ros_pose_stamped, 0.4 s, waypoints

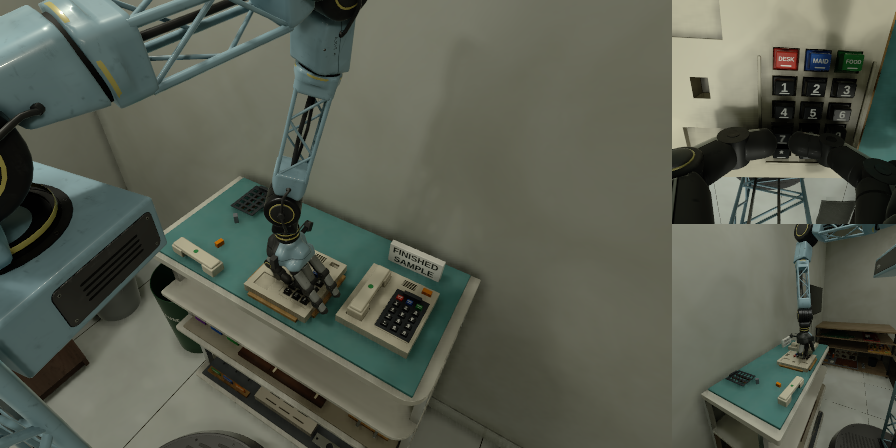R 502 -119 52, -1 -3 -100, -18 -98 3, 9, tips 0 -19 158, 30 115 164, 0 14 160, -30 116 165. Base. Camera -98 -452 896, 69 25 -68, 37 -93 3
pose: {position: {x: 0.5025, y: -0.1190, z: 0.0519}, orientation: {x: 0.996, y: -0.090, z: -0.001, w: 0.017}}
gripper: {position: 0.0095}
thumb: {thumb_x: 0.0000, thumb_y: -0.0187, thumb_z: 0.1582}
index: {index_x: 0.0303, index_y: 0.1153, index_z: 0.1641}
middle: {middle_x: 0.0000, middle_y: 0.0141, middle_z: 0.1605}
ring: {ring_x: -0.0303, ring_y: 0.1159, ring_z: 0.1645}
base: {forward: 0.0000, left: 0.0000, turn_left: 0.000}

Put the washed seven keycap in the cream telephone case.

pose: {position: {x: 0.5022, y: -0.1190, z: 0.0522}, orientation: {x: 0.996, y: -0.090, z: -0.001, w: 0.017}}
gripper: {position: 0.0111}
thumb: {thumb_x: 0.0000, thumb_y: -0.0196, thumb_z: 0.1582}
middle: {middle_x: 0.0000, middle_y: 0.0151, middle_z: 0.1604}
ring: {ring_x: -0.0303, ring_y: 0.1161, ring_z: 0.1639}
